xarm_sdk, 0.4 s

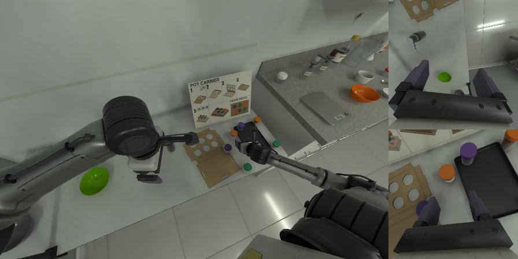R 327 -481 81, 63 -33 -71, -46 -89 0, 62. L 377 -38 430, 0 -2 -100, -78 62 -2, 94. Base. Camera 215 -42 789, 42 -32 -85, -61 -79 0
right.set_servo_cartesian([327.3, -480.7, 81.2, 179.8, -45.1, -27.4])
right.set_gripper_position(561)
left.set_servo_cartesian([377.0, -38.0, 429.7, -179.1, -0.9, -128.4])
left.set_gripper_position(850)
base.move(0.0, 0.0, 0.0)

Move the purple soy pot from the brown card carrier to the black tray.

right.set_servo_cartesian([356.4, -413.1, 93.4, 179.7, -44.7, -30.5])
left.set_servo_cartesian([377.0, -37.9, 429.4, -179.0, -1.0, -128.4])
